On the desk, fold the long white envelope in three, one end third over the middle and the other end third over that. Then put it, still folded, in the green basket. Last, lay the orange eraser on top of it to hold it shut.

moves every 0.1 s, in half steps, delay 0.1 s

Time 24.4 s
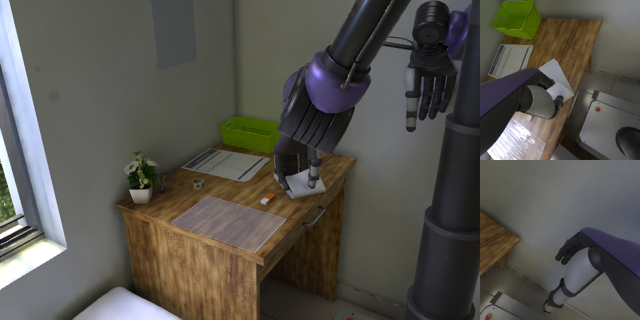C524 R638609568500600500551500586118t516479714i537623719m507623719r478624713l452628691e739555507 L558665555520588458533453418000t536392699i536376719m507377719r478376713l452372691e539564436

hold
hold
L504506493
hold
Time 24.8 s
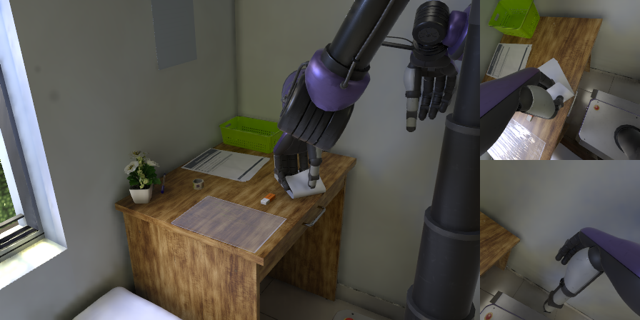C524 R638609567500600500552500586118t516479714i537623719m507623719r478624713l452628691e739555507 L558665555520588457533453418000t536393699i537376719m507377719r478376713l452372691e539563438

Lt498512508
Lt494534516
Lt496529513
Lt496529509
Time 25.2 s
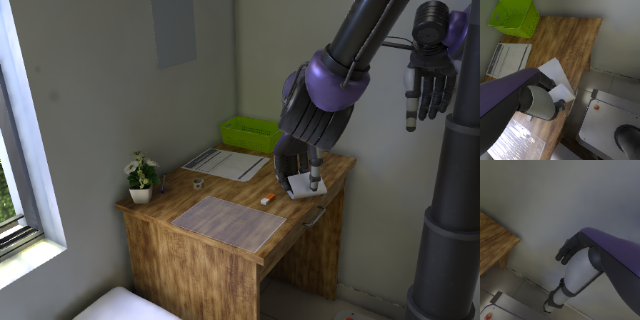C524 R638609567500600500551500586118t516479714i537623719m507623719r478624713l452628691e739555507 L558666554520588457533453418009t533414711i536378719m507377719r478376713l452372691e539563438

Lt493538509
Lt493538508
Lt493538505
Lt494539500
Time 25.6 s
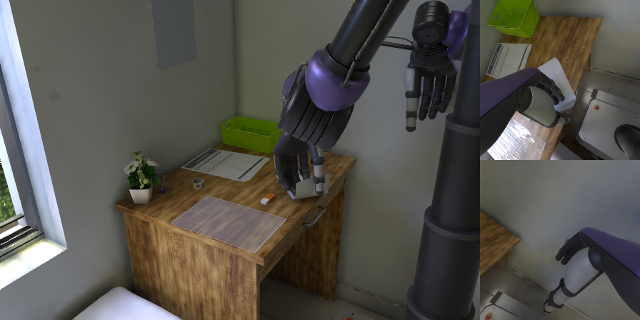C524 R638609568500600500552500586118t516479714i537623719m507623719r478624713l452628691e739555507 L558666554520588457533453418053t525457721i536378719m507377719r478376713l452372691e540563438

Lt494539498
Lt495535496
Lt496527495
Lt497523494
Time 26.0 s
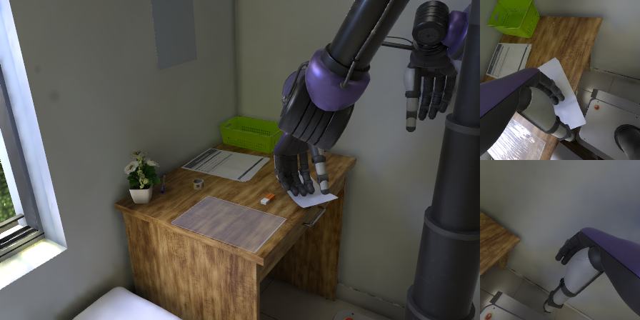C524 R638609568500600500551500586118t516479714i537623719m507623719r478624713l452628691e739555507 L558666554520588457533453418099t518503719i536378719m507377719r478376713l452372691e540563438

hold
hold
L503504495500500500500
L505506490509500504500
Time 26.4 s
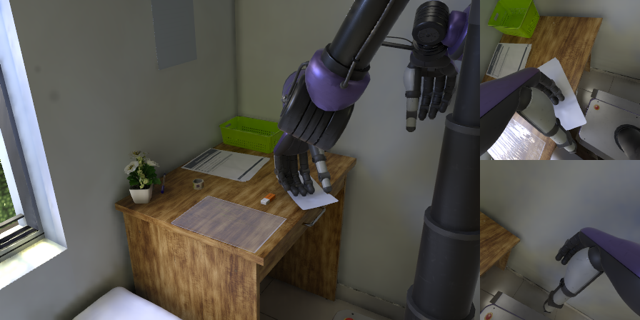C524 R638609568500600500551500586118t516479714i537623719m507623719r478624713l452628691e739555507 L558666554520588457533453418117t516521714i536379719m507378719r478376713l452372691e540563438

L508508483519500507500
L508510477526500511500
L509512474531500514500
L511514474535500513500
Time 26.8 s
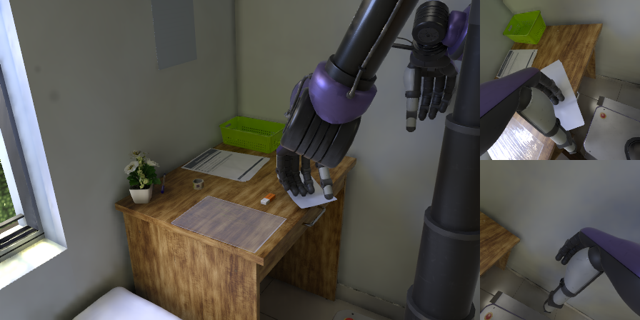C524 R638609567500600500552500586118t516479714i537623719m507623719r478624713l452628691e739555507 L559667553513595473536470412117t516522714i536379719m507377719r478376713l452372691e540567426

L514516475535500513500
L512518476533500513500
L510520478531500514500
L509518481528500511500
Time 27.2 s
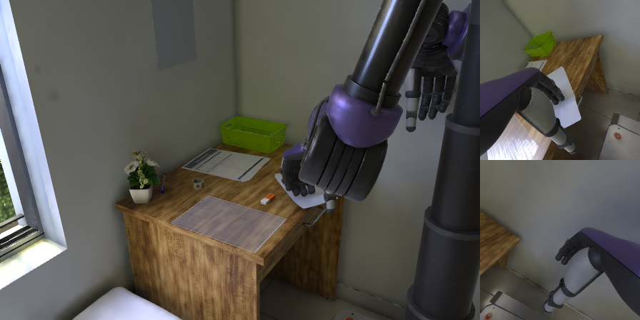C524 R638609567500600500552500586118t516479714i537623719m507623719r478624713l452628691e739555507 L559669551502600500538499407118t516522714i536378719m507377719r478376713l452372691e545572403

L510516483524500510500
L508508485519500507500
R502500499 L507498490516500506500e512500478
L503490495519498507500
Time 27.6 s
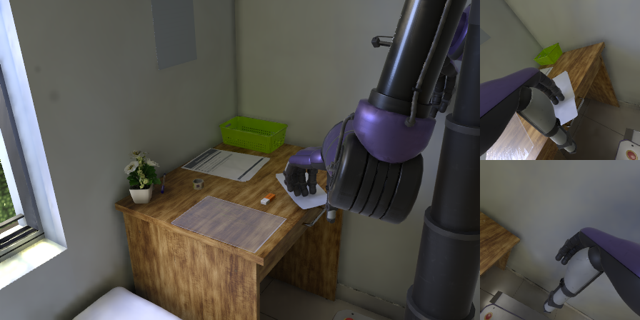C524 R638609568500600500552500586118t516479714i537623719m507623719r478624713l452628691e739555507 L560671549495598518537518409119t516522714i536377719m507376719r478376713l452372691e554574388

L501488498521496508500
L501494498519494509500
L500500500514494506500
L500502500507496504500
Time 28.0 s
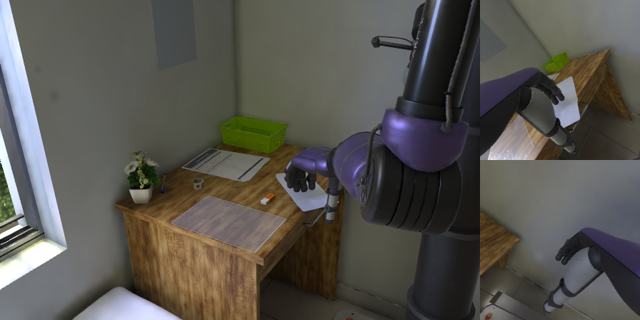C524 R638609568500600500552500586118t516479714i537623719m507623719r478624713l452628691e739555507 L560669550490594531538533413119t516522714i536377719m507376719r478376713l452372691e564575380

hold
hold
hold
hold
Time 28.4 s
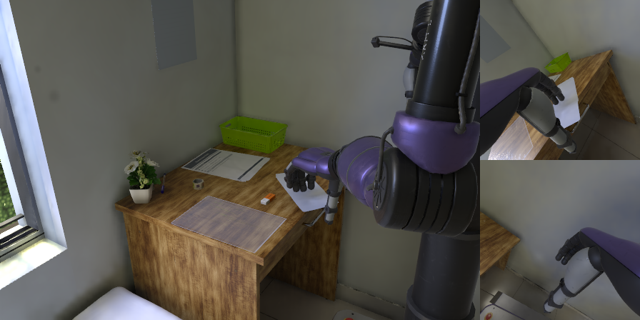C524 R638609568500600500552500586118t516479714i537623719m507623719r478624713l452628691e739555507 L559669550488594533538535415119t516522714i536377719m507377719r478376713l452372691e568575379

Li500493500m500493500r500493500l500493500
Li500487501m500490500r501487501l504493500
Li500486501m500490500r501487501
Li500487500m500489500r500487501l502496500
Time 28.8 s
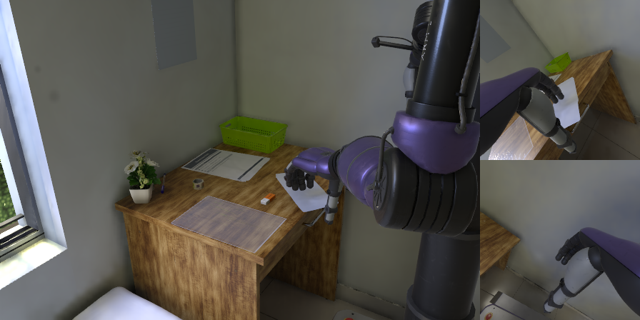C524 R638610568500600500551500586118t516479714i537623719m507623719r478624713l452628691e739555507 L559669550488594533538535415127t516522714i537368720m507369720r479366713l454365692e568575379

Li500488499m500489500r499488500l500496500
Li500488499m500489500r499489499
Lm500490500r500493499l499497500
Ll499497501
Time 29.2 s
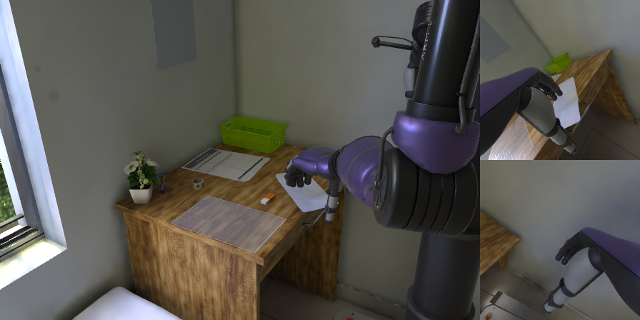C524 R638610568500600500552500586118t516479714i537623719m507623719r478624713l452628691e739555507 L559669550488594533538535415142t516522714i537352719m507355720r478351713l455361692e568575379

hold
Lr500499500l500497500
Ll499495500
Ll499495500
L502500501l499496500
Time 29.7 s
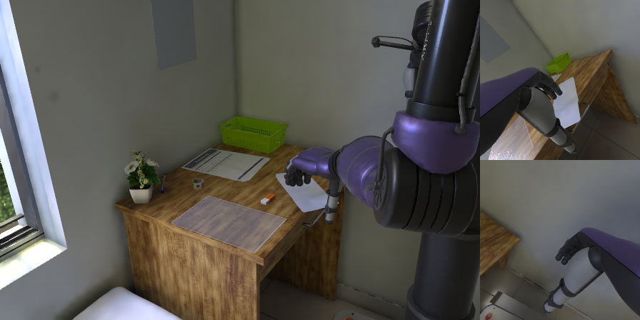C524 R638610568500600500552500586118t516479714i537623719m507623719r478624713l452628691e739555507 L559669550488594533538535415145t516522714i537350719m507350720r478349713l454356692e568575379

L500504513498500501500l499495499
L497508524496500499500l499495499
L495510533491500496500
L492504538488500493500l499497500
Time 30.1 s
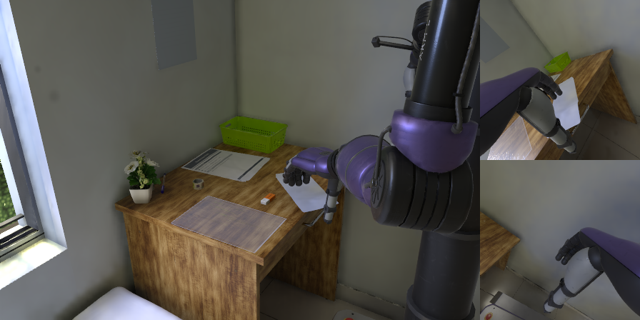C524 R638609568500600500552500586118t516479714i537623719m507623719r478624713l452628691e739555507 L558670553488594532538534414145t516522714i537350719m507350720r478349713l453349691e568576383

L485494542481500491500e419490586
L483488540476502488500l500498500e406482598
L485482540471502486500e410476605
L485484534469502486500e421474608
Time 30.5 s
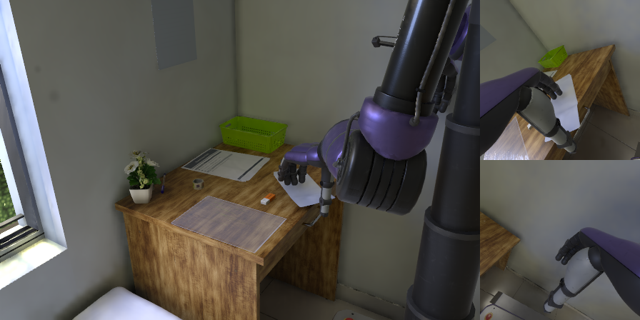C524 R638609568500600500551500586118t516479714i537623719m507623719r478624713l452628691e739555507 L556671561494598519541519411145t516522714i537350719m507350720r478349713l452346691e556575398

L488484529469502486500
L487488518471500486500
L489490514476500488500
L493496506483500490500
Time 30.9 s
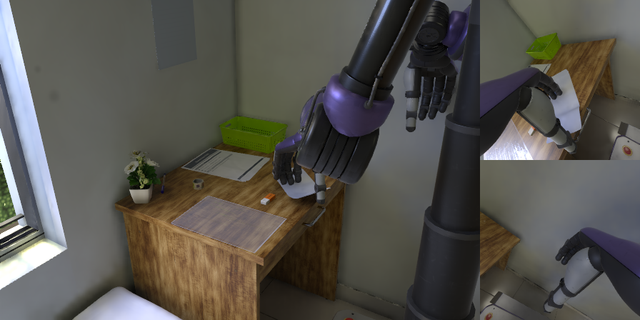C524 R638609568500600500551500586118t516479714i537623719m507623719r478624713l452628691e739555507 L553669566504600495541494409145t516522714i537350719m507351719r478349713l452345691e545570418

L498500501
L499504496498500499500
hold
hold
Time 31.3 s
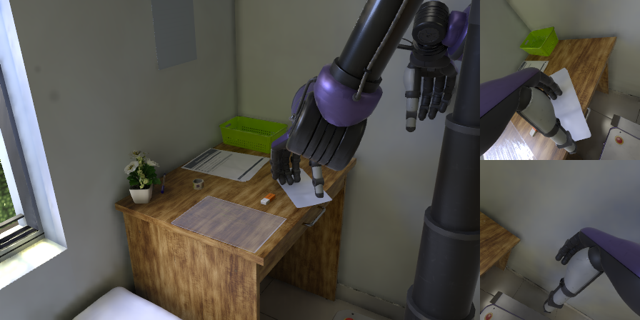C524 R638610568500600500551500586118t516479714i537623719m507623719r478624713l452628691e739555507 L553667567508599487540485410144t516522714i536350719m507353719r478349713l452345691e542568424

hold
hold
hold
hold
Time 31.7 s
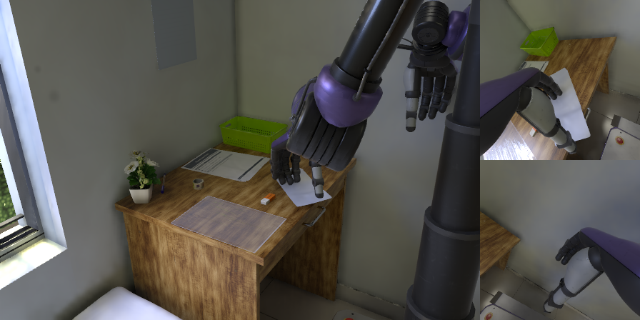C524 R638610568500600500551500586118t516479714i537623719m507623719r478624713l452628691e739555507 L553667567508599488540486410144t516522714i536350719m507353719r478349713l452345691e542568424

Lt503487503
Lt502490502
Lt502489502
Lt503486501
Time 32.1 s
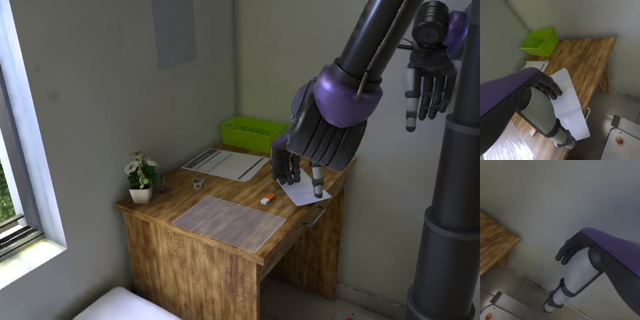C524 R638610568500600500552500586118t516479714i537623719m507623719r478624713l452628691e739555507 L553667567508599488540486410134t518512716i536350719m507353719r478349713l452345691e542568424

Lt503486501
hold
hold
hold
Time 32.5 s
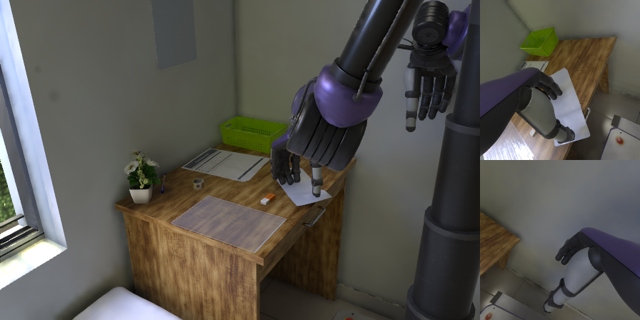C524 R638609568500600500551500586118t516479714i537623719m507623719r478624713l452628691e739555507 L553667567508599488540486410119t521497717i536350719m507353719r478349713l452345691e542568424

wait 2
L509504481
L518504463
L526506453m500499500
L529506450e495502476
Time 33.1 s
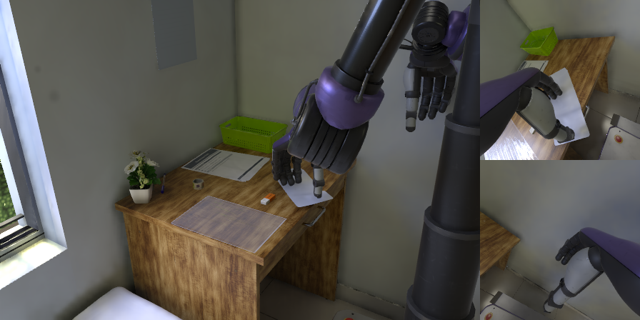C524 R638610568500600500551500586118t516479714i537623719m507623719r478624713l452628691e739555507 L554667564508599488540486410120t521497717i537350719m507350719r478349713l452345691e543569421

L529506450
L528504452
L523496458498502499500
L517488466500506500500
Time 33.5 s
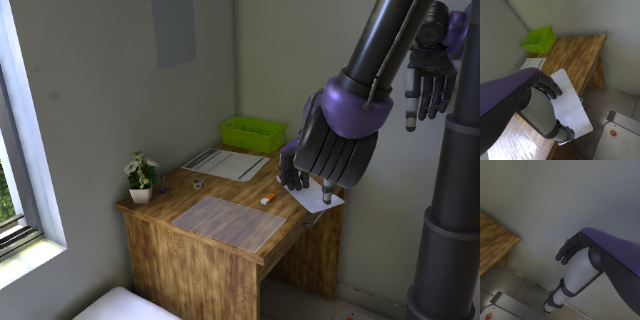C524 R638610568500600500552500586118t516479714i537623719m507623719r478624713l452628691e739555507 L560667554507599489541487410120t521496717i537350719m507350719r478349713l452345691e544571411

L511484468505510503500
L512488461511514503500
L515498450516516506500
L517508445521518506500
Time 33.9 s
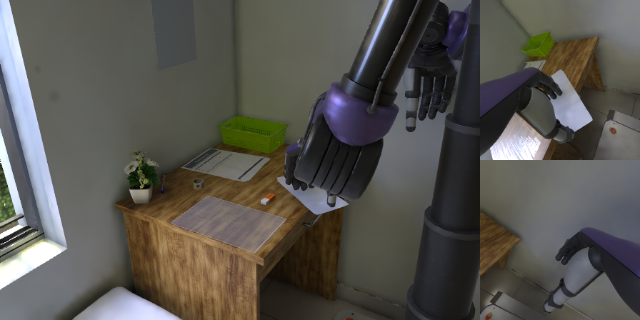C524 R638610568500600500551500586118t516479714i537623719m507623719r478624713l452628691e739555507 L562664547504600494535493406120t521496717i537350719m507350719r478349713l452345691e543571400

L518516453525512507500
L511522468531506508500
L509526481533502507500
L506526486534500509500
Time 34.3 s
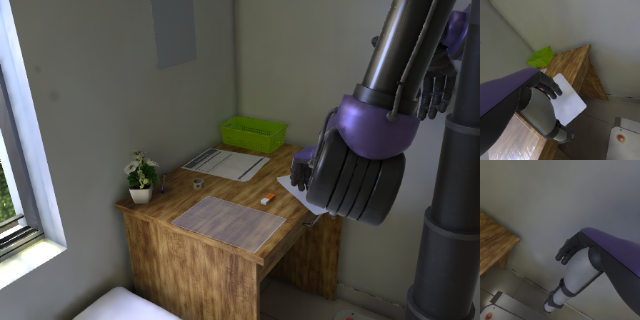C524 R638609568500600500552500586118t516479714i537623719m507623719r478624713l452628691e739555507 L564667540498599514525514404120t521497717i537350719m507350719r478349713l452345691e546570380

L504522493532500509500
L504520499529500508500
L502520506525498507500
L502520506519498507500
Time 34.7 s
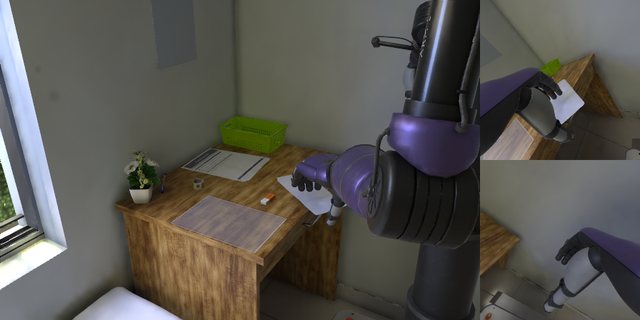C524 R638609568500600500552500586118t516479714i537623719m507623719r478624713l452628691e739555507 L564671541494592538522538410120t521497717i537350719m507350719r478349713l452345691e566573368

L500516508514496506500
L498512513512496507500
L500518508510496505500
L500522508507494504500
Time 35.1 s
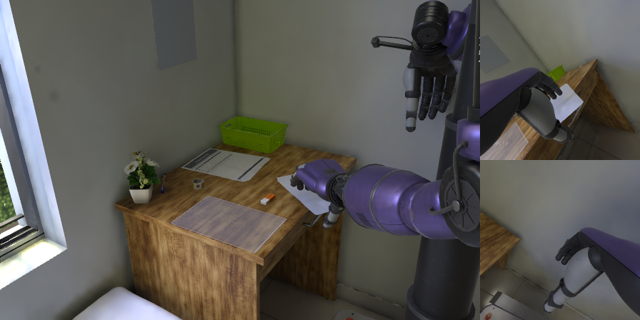C524 R638609568501600500552500586118t516479714i537623719m507623719r478624713l452628691e739555507 L563673544491586550520551416120t521497717i537350719m507350719r478349713l452345691e595575372

L498522513505494503500
L497518520
L495516520
L495512518
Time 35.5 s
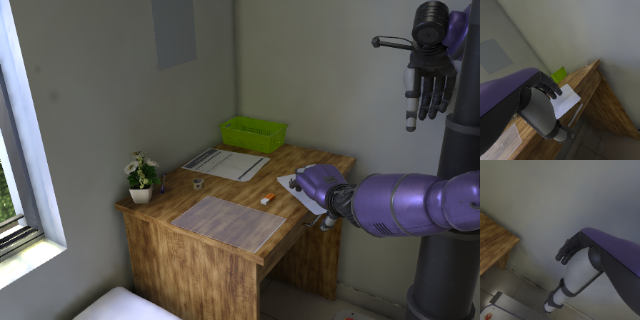C524 R638609568500600500552500586118t516479714i537623719m507623719r478624713l452628691e739555507 L562678548490583555520556419120t521497717i537350719m507350719r478349713l452345691e613574384

L498508513
L502504506
L502500501498500501500
L502496499491500498500
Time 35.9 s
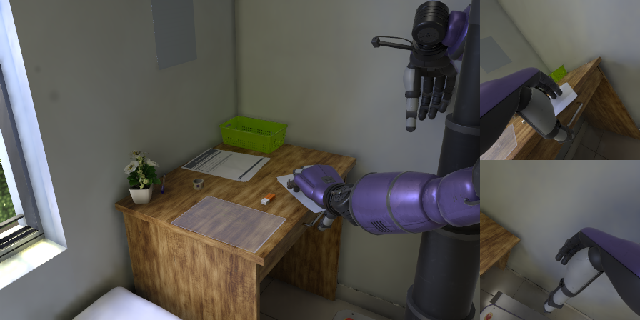C524 R638610568500600500552500586118t516479714i537623719m507623719r478624713l452628691e739555507 L561680551489584554521555419121t521497717i537350719m507349719r478349713l452345691e612574389

L499490504487500498500
L499488504486500496500
L500486506488502495500
L501490498488504495500
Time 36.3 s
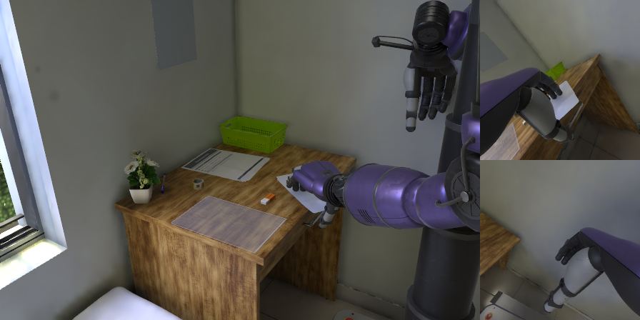C524 R638610568500600500551500586118t516479714i537623719m507623719r478624713l452628691e739555507 L560678552489588546523547415120t521497717i537350719m507349719r478349713l452345691e595576382

L503492495486504494500
L503494495484506494500
L502490501481506491500e357480546
L500486506474506489500e364476561
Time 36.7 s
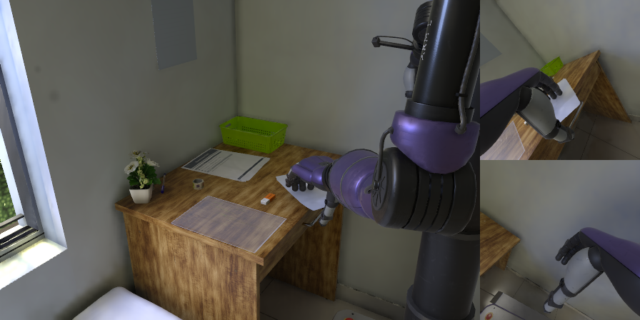C524 R638609568500600500551500586118t516479714i537623719m507623719r478624713l452628691e739555507 L560676551491593536525537410121t521497717i537350719m507349719r478349713l452345691e565575381

L500484508472506489500e371472573
L502486508472504489500e387470577
L500490513476504490500e410474578
L497492518479504492500e425476580
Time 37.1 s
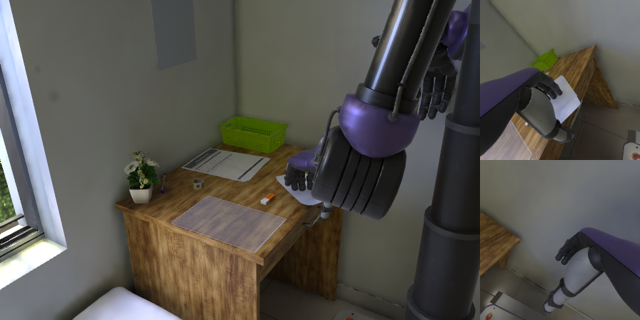C524 R638609568500600500551500586118t516479714i537623719m507623719r478624713l452628691e739555507 L560673551496598518526519405121t521497717i537350719m507349719r478349713l452345691e546571390

L495492524479502492500e434474588
L491490532476502490500e441472598
L490490536474502491500e436464610
L490490536474502491500e439460614
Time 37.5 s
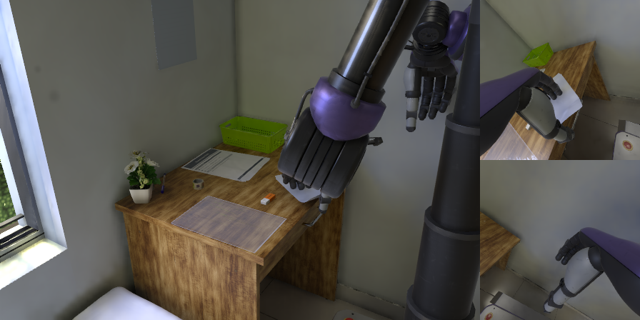C524 R638609568500600500551500586118t516479714i537623719m507623719r478624713l452628691e739555507 L559671555500600504526504404119t521497717i537350719m507353718r478349713l452345691e536568404

L488492531477502492500
L491494526479502492500
L494498516486500494500
L498502507493500498500
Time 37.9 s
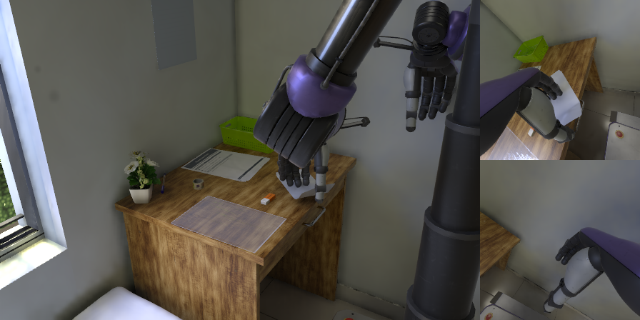C524 R638609568500600500551500586118t516479714i537623719m507623719r478624713l452628691e739555507 L557668561505599489525488404117t521497717i537353719m507353718r478349713l452345691e528562421

hold
L502504499
Lt500496500
Lt504472500
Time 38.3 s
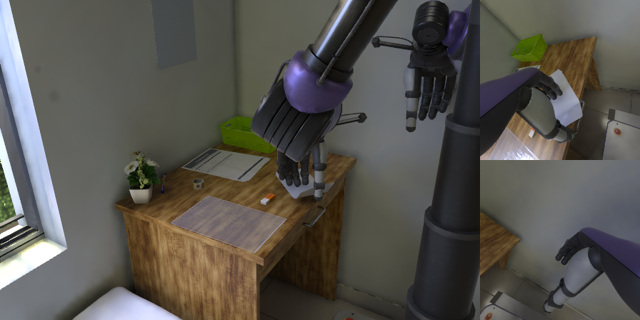C524 R638609568500600500552500586118t516479714i537623719m507623719r478624713l452628691e739555507 L556667561505599487525486404118t521497717i537352719m507352719r478349713l452345691e527561423

Lt503470502
Lt503470500
Lt503470498
Lt504470497
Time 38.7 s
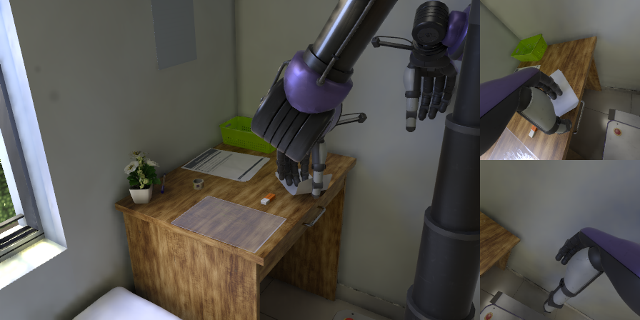C524 R638609568500600500551500586118t516479714i537623719m507623719r478624713l452628691e739555507 L556667561506599487525486404089t524467719i537351719m507352719r478349713l452345691e527561423

Lt504472496
Lt504474495
Lt504475494
Lt504476493
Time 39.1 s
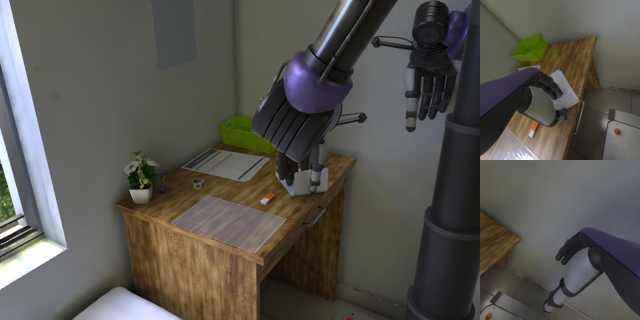C524 R638609568500600500551500586118t516479714i537623719m507623719r478624713l452628691e739555507 L556667561505599487525486404053t529432714i537351719m507352719r478349713l452345691e527561423

Lt504482494
hold
Lt501495499
hold
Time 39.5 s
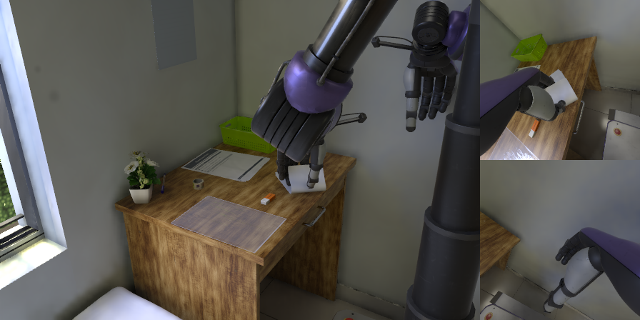C524 R638609568500600500551500586118t516479714i537623719m507623719r478624713l452628691e739555507 L556667561506599487525486404029t534407707i537351719m507352719r478349713l452345691e527561423

hold
L503508495507500502500
L504512491518500503500
L504518486524500505500
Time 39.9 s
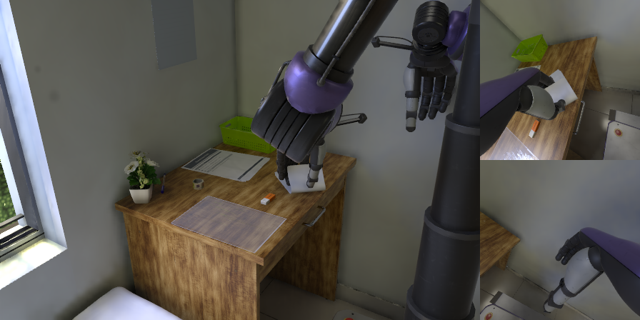C524 R638610568500600500552500586118t516479714i537623719m507623719r478624713l452628691e739555507 L556668561505599489525488404028t534405707i537350719m507351719r478349713l452345691e527562421

L506520484529500506500
L506522486531498508500
L507524488534498509500
L507524488534500509500
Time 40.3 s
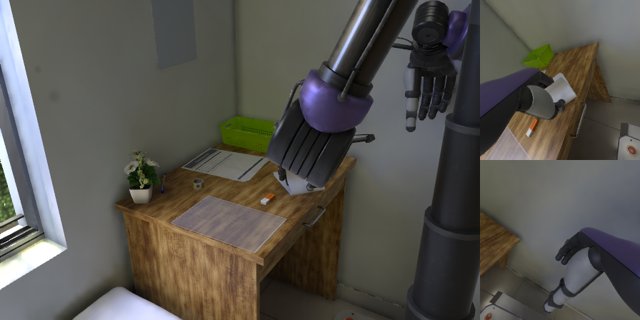C524 R638609568500600500552500586118t516479714i537623719m507623719r478624713l452628691e739555507 L556671560500600510525510404028t534404707i537350719m507350719r478349713l452345691e534567405

L509524487531500508500
L507522490528500509500t500501500e585524463
L506522492523500508500t499502499
L505520494512498505500t498506500
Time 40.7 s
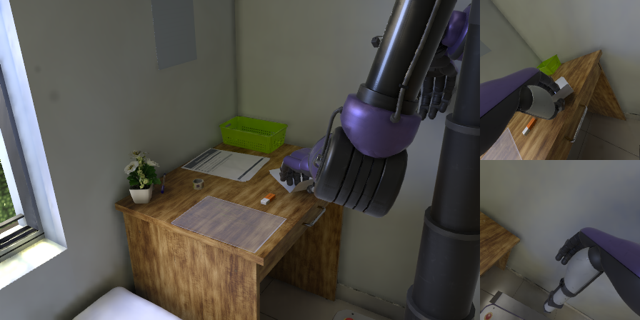C524 R638609567500600500552500586118t516479714i537623719m507623719r478624713l452628691e739555507 L557674559495594533523533409025t534401705i537350719m507350719r478349713l452345691e551573390

Lt497509501
L504506499t497510503
Lt497510504
Lt497509505
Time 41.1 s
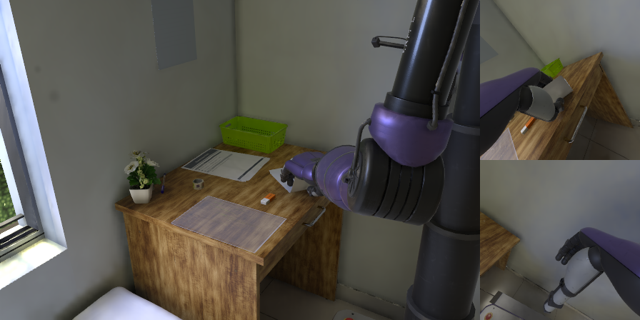C524 R638610568500600500552500586118t516479714i537623719m507623719r478624713l452628691e739555507 L557676559493592539523539411024t533401701i537350719m507350719r478349713l452345691e561575388

Lt497508507
L501502498t497506508
L501488498t497503507
L501470498t497505507
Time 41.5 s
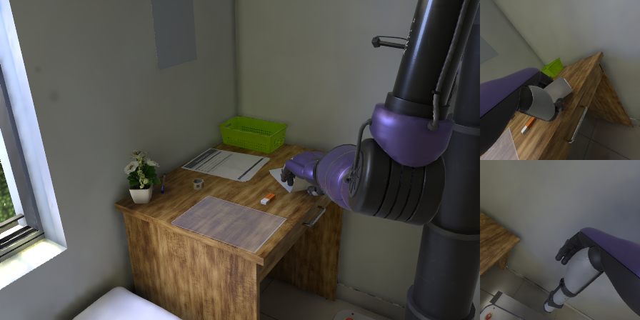C524 R638609568500600500552500586118t516479714i537623719m507623719r478624713l452628691e739555507 L557675559493592538523539411024t533401703i537350719m507350719r478349713l452345691e561575387

L502452499t497506505
L503436503t501503501
L504432501500502500500t503500498e433482507
L503434503t504498497e436482508
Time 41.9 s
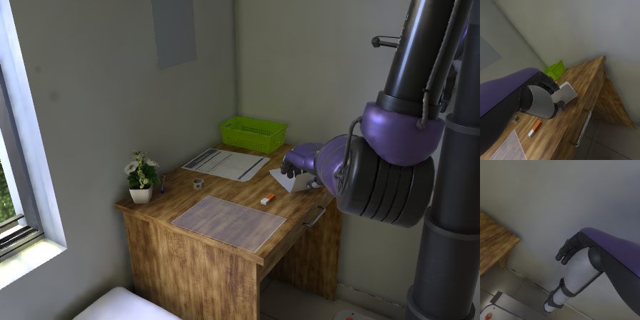C524 R638609568500600500551500586118t516479714i537623719m507623719r478624713l452628691e739555507 L557666558492592538524538411031t530407710i537350719m507350719r478349713l452345691e555574385

L502444501e443486510
L505456503
L502474501
hold
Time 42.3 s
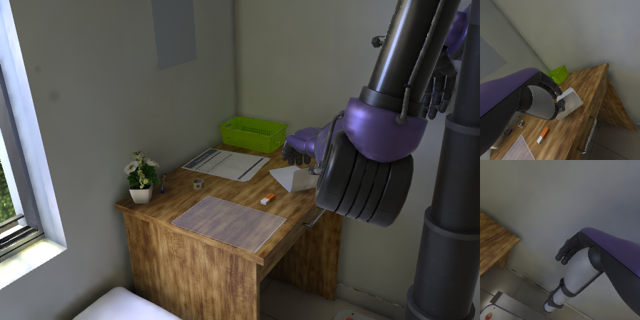C524 R638610568500600500551500586118t516479714i537623719m507623719r478624713l452628691e739555507 L557654558492592538524538411029t533405707i537350719m507350719r478349713l452345691e547571383

hold
hold
hold
L502498501
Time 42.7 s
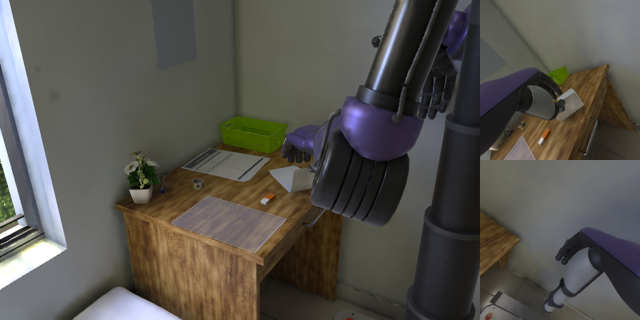C524 R638609568500600500551500586118t516479714i537623719m507623719r478624713l452628691e739555507 L557653559492592538523538411029t533405707i537350719m507350719r478349713l452345691e546571383

L502498501
hold
hold
Lt496526509
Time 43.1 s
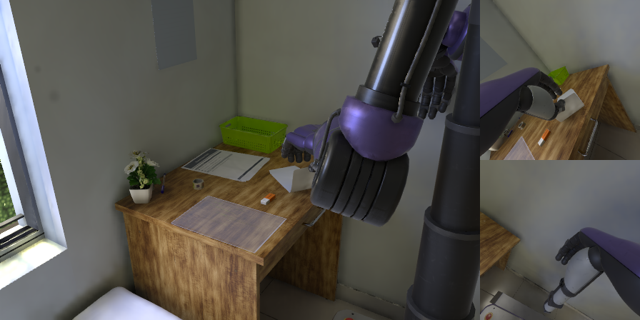C524 R638610568500600500552500586118t516479714i537623719m507623719r478624713l452628691e739555507 L557653559492592538523539411029t533405707i537350719m507350719r478349713l452345691e546571383

Lt498523507
Lt498524506
Lt498521503
Lt497523503
